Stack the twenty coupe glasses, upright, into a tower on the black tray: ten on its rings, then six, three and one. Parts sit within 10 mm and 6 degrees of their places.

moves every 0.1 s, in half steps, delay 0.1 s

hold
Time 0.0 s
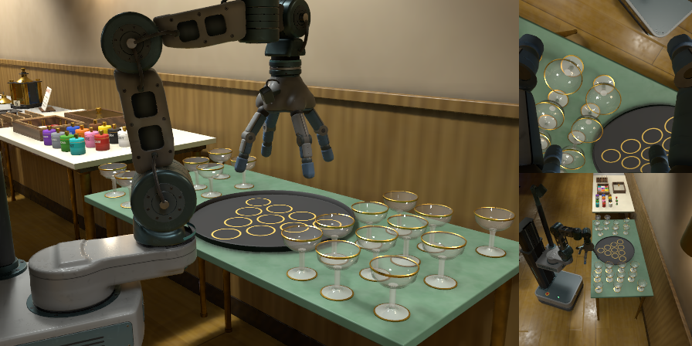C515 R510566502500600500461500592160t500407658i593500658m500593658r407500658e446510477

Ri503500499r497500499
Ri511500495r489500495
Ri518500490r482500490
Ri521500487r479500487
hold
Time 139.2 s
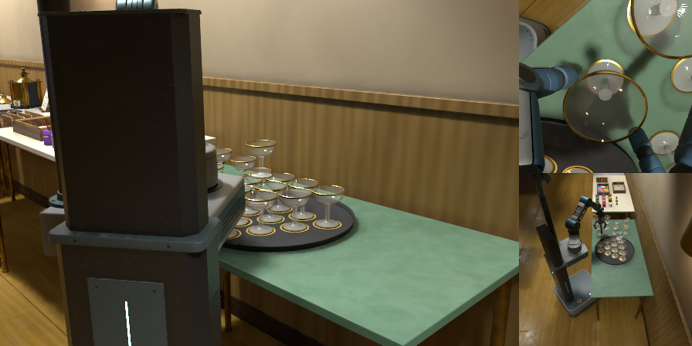C515 R424612637500600500563500578085t500447657i626500636m500552658r374500636e427498584

Rt500504499m500492499
Rt500505500m500492499
Rt500506500
Rt500507501
Rt500508500
R500498500
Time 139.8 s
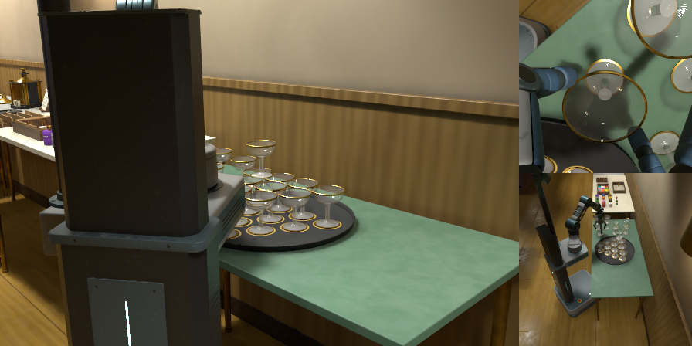C515 R424612637500600500563500578083t500448658i626500636m500551658r374500636e427498584

R502490501
R503478499
R510458498
R518442494
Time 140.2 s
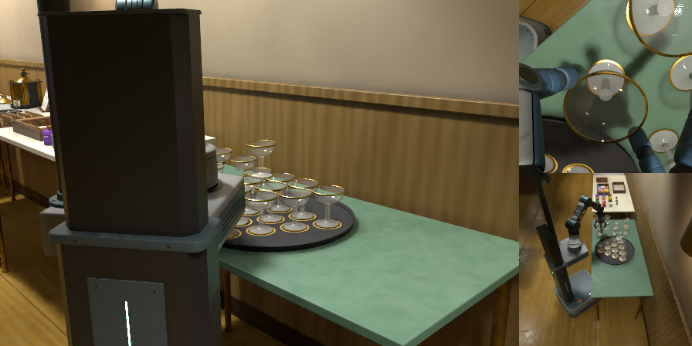C515 R424609637500600500563500578083t500449658i626500636m500552658r374500636e427495582

R538428492
R557424489
R573424488498502499500
R576428485498502499500
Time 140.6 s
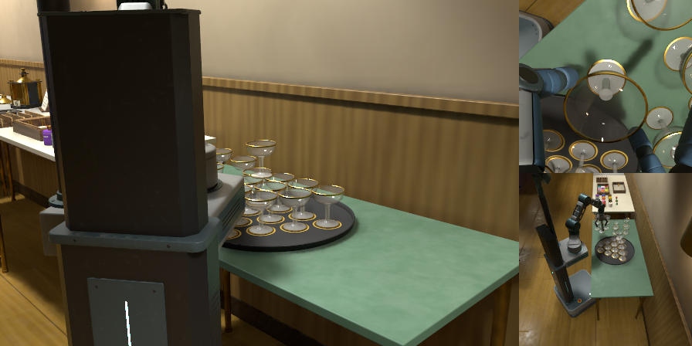C515 R433594635500600501563500578083t500449658i626500636m500552658r374500636e433487575

R581430484
R581432484500502500500
R581432484500504500500
R579430484
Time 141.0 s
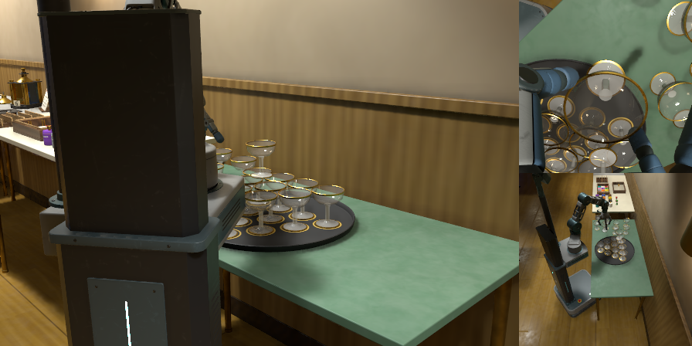C515 R450579632500600501564500577083t500449658i626500636m500552658r374500636e440481567

R581430484498502499500e523488477
R581432484498502499500
R581434484
R585438484500504500500
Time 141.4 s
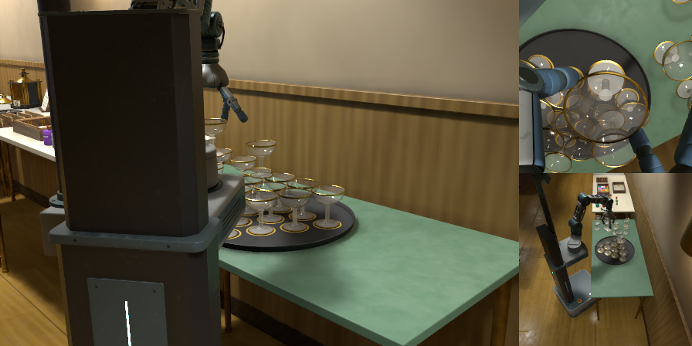C515 R467564628500600500565500576083t500449658i626500636m500552658r374500636e445478563

R592450483
R597466481
R602482480498502499500
R602494480498504499500
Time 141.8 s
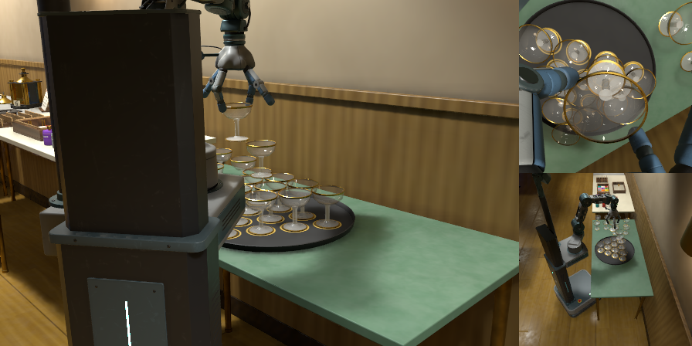C515 R487555625500600501566500575083t500449658i626500636m500552658r374500636e454477562

R597502481
R590506482
R575510486501502498500
R557514489
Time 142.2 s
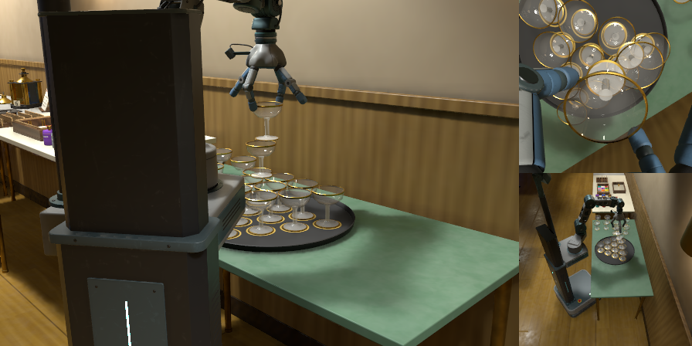C515 R507556621500600500568500574083t500449658i626500636m500552658r374500636e464478565

R537510494
R524506495
hold
hold
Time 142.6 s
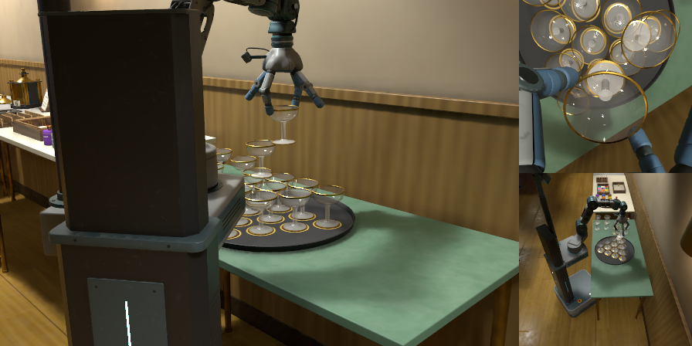C515 R514558619500600500568500573083t500449658i626500636m500552658r374500636e468479566

hold
R500500500
R500502500
R498514499
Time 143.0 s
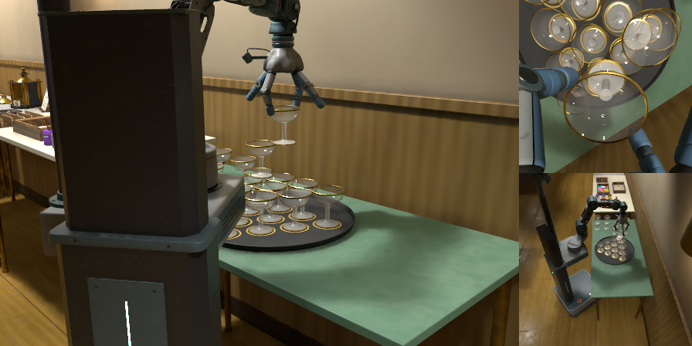C515 R514558619500600500568500573083t500449658i626500636m500552658r374500636e468479566

R496528498
R498540499
R498548499
R500572500
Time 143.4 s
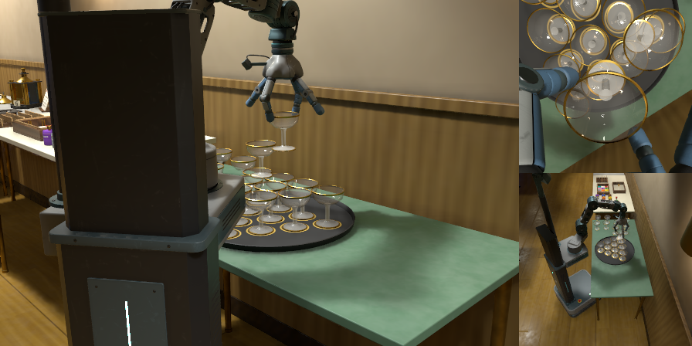C515 R514565619500600500568500573083t500449658i626500636m500552658r374500636e468480567

R500590500e512526523
R500582500
R498556499
R501534498
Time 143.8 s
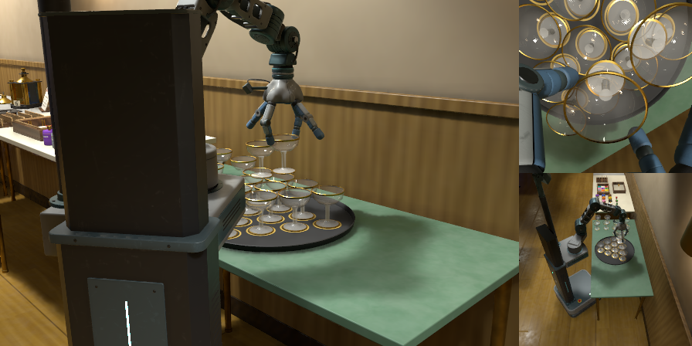C515 R514581619500600500568500573083t500449658i626500636m500552658r374500636e471485571

R501522498
R500512500
R499506502
R500504500
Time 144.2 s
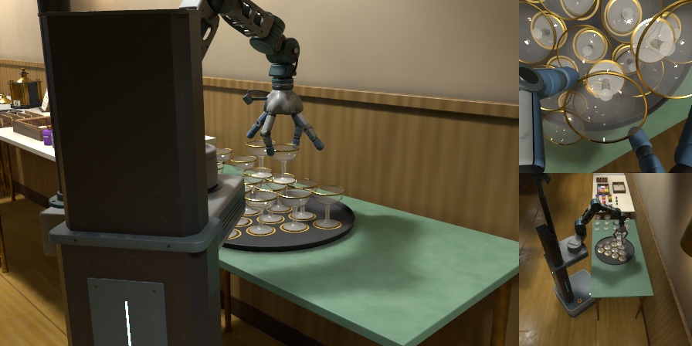C515 R514586619500600500568500573083t500449658i626500636m500552658r374500636e472486572

R500502500
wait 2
Rt500487500m500508500
hold
Rt500486500m500508500
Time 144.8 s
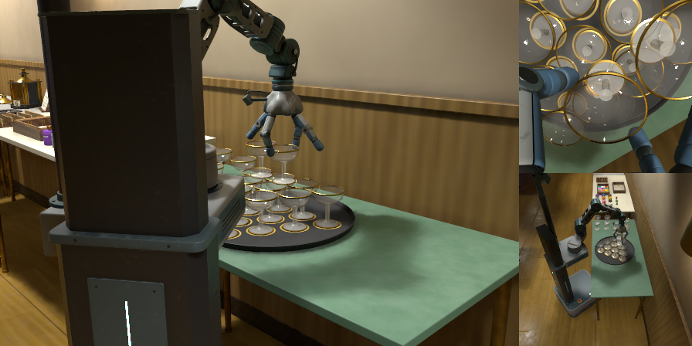C515 R514586619500600500568500573092t500444658i626500636m500554658r374500636e472486572

Rm500507500
Rt500499499m500504499
Rt500503499m500502499
hold
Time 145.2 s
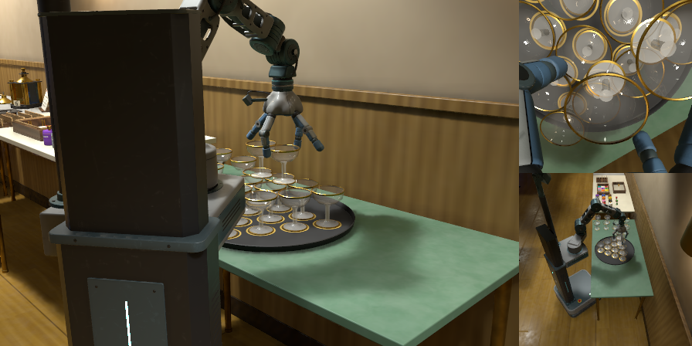C515 R514586619500600500568500573107t500436658i626500636m500562658r374500636e472486572

hold
hold
R500488500
R497472501
R490456509
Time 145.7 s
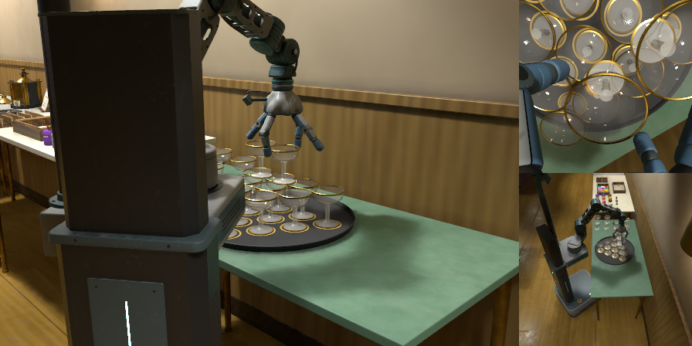C515 R514585619500600500568500573105t500438657i626500636m500562657r374500636e471485571

R481448520500498500500
R459462539499492502500
R438484558499484502500
R424500570500476500500
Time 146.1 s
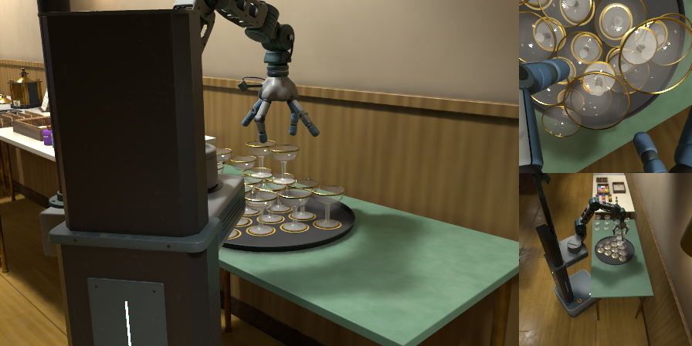C515 R508576625500600500565500576105t500438657i626500636m500562657r374500636e467484573

R420504575500472500500
R420508575500470500500
R420514575500470500500
R418518574502470501500
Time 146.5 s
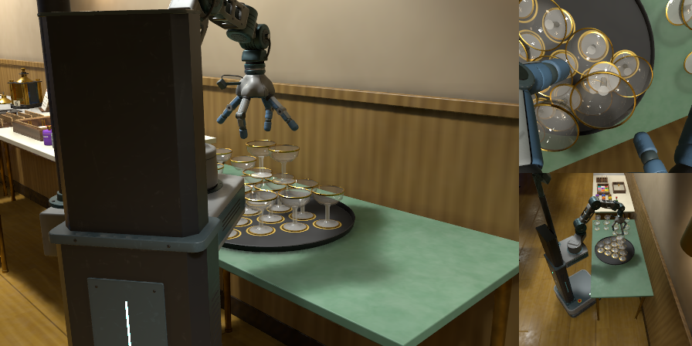C515 R491577641500600499549500587105t500438657i626500636m500562657r374500636e461488581

R420520575502470501500
R423524574502470501500
R424532572502472501500
R431548566502474501500
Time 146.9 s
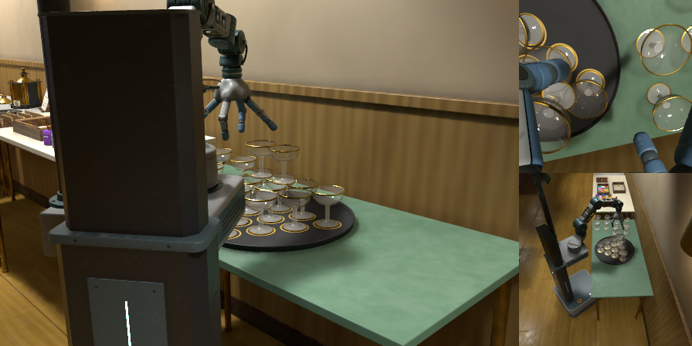C515 R474582657500600499528501596105t500438657i626500636m500562657r374500636e456496592

R438562558502478501500e475562548
R448568552502484501500
R453564545502488501500
R467548532
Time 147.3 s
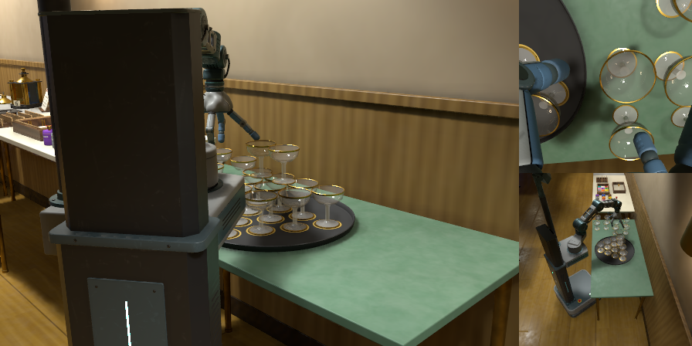C515 R461595669500600499514501599105t500438657i626500636m500562657r374500636e452510602

R481530520
R492514509
hold
hold
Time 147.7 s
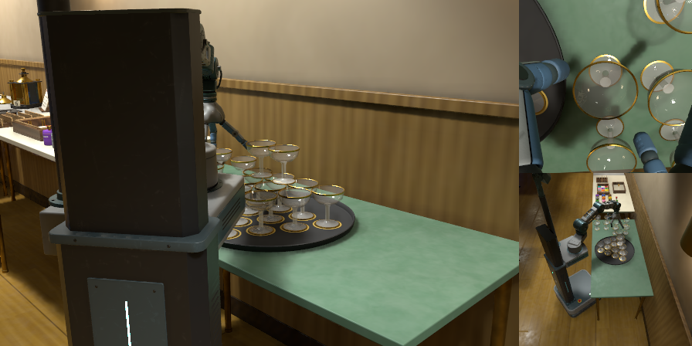C515 R457601672500600500512500599105t500438657i626500636m500562657r374500636e451514604

hold
R500518500
R502536501
R503546499
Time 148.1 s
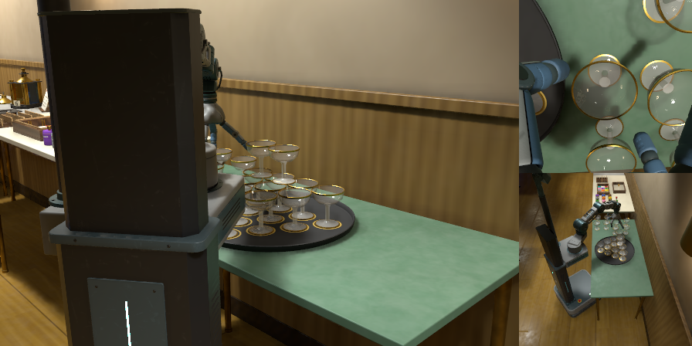C515 R457603672500600500512500599105t500438657i626500636m500562657r374500636e452515604

R501542498
R500532500
R500520500
R500510500501500498500
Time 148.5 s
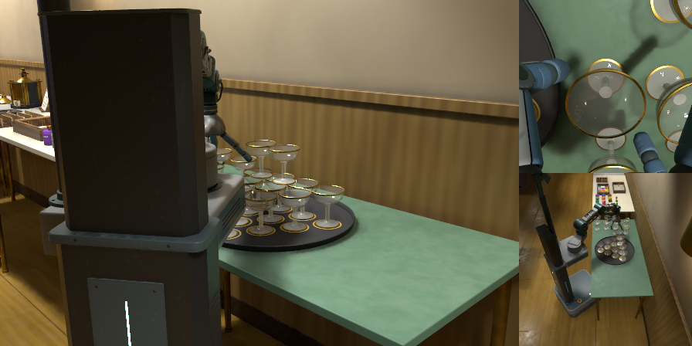C515 R457611672500600500513500599105t500438657i626500636m500562657r374500636e452519606

hold
hold
hold
Rt500511500m500492500
